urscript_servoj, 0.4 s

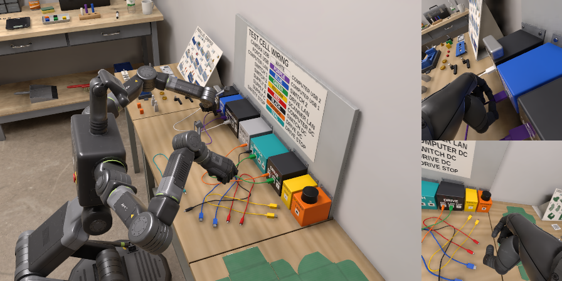R joints 152 77 -106 127 -94 91 -98, 418 -318 242, 13 22 -97, 87 -50 0, 8, tips 18 30 107, 18 64 108, 7 43 74, -10 41 66, -22 39 60. L joints 110 39 -115 74 64 -85 134, 653 383 31, 30 0 -95, 0 -100 0, 0, tips 18 -37 105, 20 -52 108, 7 -43 69, -10 -40 61, -21 -40 55. Torso joints 187. Base. Camera 16 -1301 1183, 28 76 -59, 94 -34 0
servoj([2.6500, 1.3373, -1.8548, 2.2107, -1.6381, 1.5921, -1.7089]) # right
rq_move(233) # right
set_thumb([0.018, 0.030, 0.107]) # right
set_index([0.018, 0.064, 0.108]) # right
set_middle([0.007, 0.043, 0.074]) # right
set_ring([-0.010, 0.041, 0.066]) # right
set_little([-0.022, 0.039, 0.060]) # right
servoj([1.9262, 0.6749, -2.0102, 1.2853, 1.1141, -1.4856, 2.3469]) # left
rq_move(255) # left
set_thumb([0.018, -0.037, 0.105]) # left
set_index([0.020, -0.052, 0.108]) # left
set_middle([0.007, -0.043, 0.069]) # left
set_ring([-0.010, -0.040, 0.061]) # left
set_little([-0.021, -0.040, 0.055]) # left
set_torso([0.187])
set_base([0.000, 0.000, 0.0000])

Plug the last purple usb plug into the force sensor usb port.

servoj([2.6477, 1.3355, -1.8563, 2.2079, -1.6395, 1.5898, -1.7097]) # right
set_middle([0.007, 0.043, 0.075]) # right
set_ring([-0.010, 0.040, 0.065]) # right
set_little([-0.021, 0.039, 0.059]) # right
servoj([1.9087, 0.6368, -1.9994, 1.2098, 1.1189, -1.4683, 2.3135]) # left
set_thumb([0.019, -0.047, 0.100]) # left
set_index([0.021, -0.042, 0.101]) # left
set_middle([0.007, -0.043, 0.064]) # left
set_ring([-0.010, -0.041, 0.058]) # left
set_little([-0.021, -0.041, 0.052]) # left
set_base([0.000, 0.000, 0.0004])
